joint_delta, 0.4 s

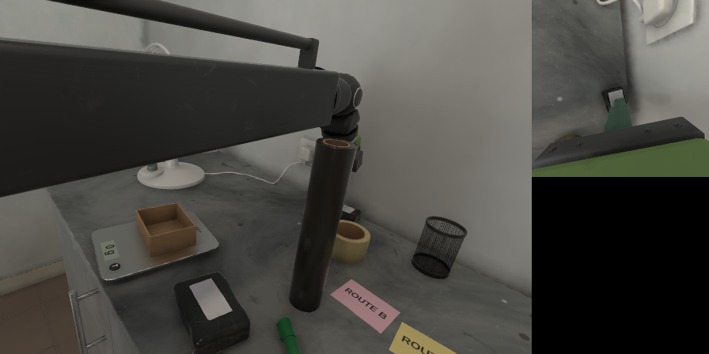R joints 85 376 0 -66 -90, 142 -996 51, 3 -40 -91, 9 -91 41, 0. Torso joints 552. Camera -130 -416 327, 61 -70 -38, -72 -68 11

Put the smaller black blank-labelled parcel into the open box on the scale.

R500496499509500501 T481
